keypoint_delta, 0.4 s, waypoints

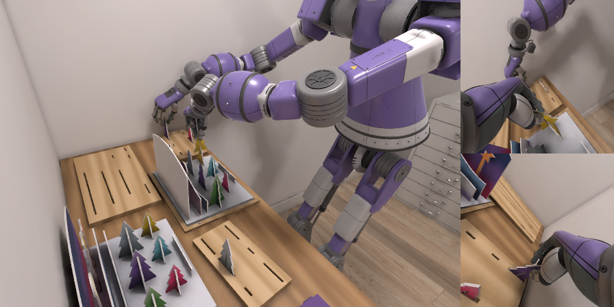R -242 450 977, -22 96 19, -83 -9 -55, 13, tips 15 33 124, 24 61 125, 6 61 125, -10 41 66. L -90 415 798, -2 100 8, 47 8 -88, 0, tips 15 -39 124, 23 -53 125, 7 -52 125, -10 -43 56. Base. Camera 1337, 1 52 86, 100 -3 0

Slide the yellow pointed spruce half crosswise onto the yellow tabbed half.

R500501500496500498504500502t500500500i500500500m500500500r500500499 L500532500501500500501501500t500487495i499505498m499506496r500500500 B500500500
